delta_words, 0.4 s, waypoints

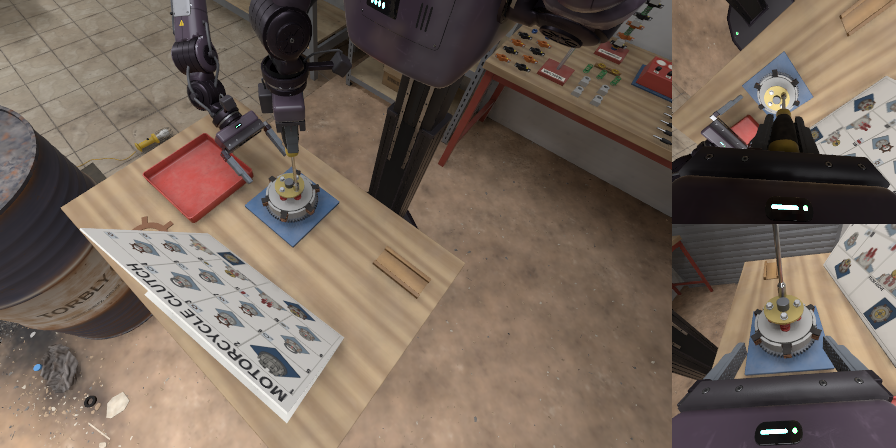R -150 603 489, 64 54 -55, -66 0 -75, 110. L -66 434 415, -1 100 0, 14 0 -99, 29. Base. Camera 1539, 4 88 47, 100 -4 0

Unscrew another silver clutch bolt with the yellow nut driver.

R away 1 tipaway 0 L left 2 away 2 ccw 52 close 29 B500500500
